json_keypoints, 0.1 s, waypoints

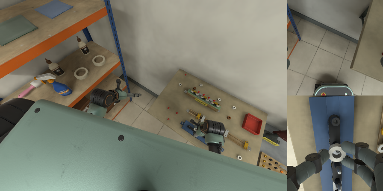R 338 -290 922, 15 -6 -99, 93 -33 16, 15, tips 0 -16 145, 12 16 146, -12 16 146. L 392 205 1095, 60 -17 -78, -2 -98 20, 126, tips 0 75 145, 12 -74 147, -12 -74 147. Base. Camera 111 19 1687, 44 13 -89, 29 -96 0
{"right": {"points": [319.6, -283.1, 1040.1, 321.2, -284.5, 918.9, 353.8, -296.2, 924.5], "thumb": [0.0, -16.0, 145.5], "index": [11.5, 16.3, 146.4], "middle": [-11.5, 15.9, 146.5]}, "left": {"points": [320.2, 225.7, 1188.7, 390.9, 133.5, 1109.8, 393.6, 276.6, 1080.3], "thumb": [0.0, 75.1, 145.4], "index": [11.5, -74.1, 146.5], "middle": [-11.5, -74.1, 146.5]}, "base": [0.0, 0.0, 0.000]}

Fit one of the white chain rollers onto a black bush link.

{"right": {"points": [321.2, -284.5, 1028.5, 329.3, -288.2, 908.4, 348.4, -295.1, 911.7], "thumb": [0.0, -9.9, 143.2], "index": [11.5, 11.5, 144.9], "middle": [-11.5, 11.2, 145.1]}, "left": {"points": [321.2, 224.1, 1189.1, 391.4, 132.2, 1109.4, 394.4, 275.4, 1080.7]}, "base": [0.0, -0.3, 0.000]}
